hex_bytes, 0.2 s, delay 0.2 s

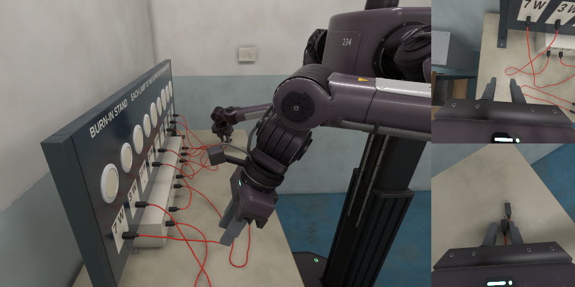R 54 575 1236, 20 89 41, 90 0 -44, 26. L 18 338 325, -41 91 -1, -3 0 100, 30. Base. Camera 596, 0 43 90, 100 1 0

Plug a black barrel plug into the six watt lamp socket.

8018007F2800800800FFF800800800800800800BA3800800800
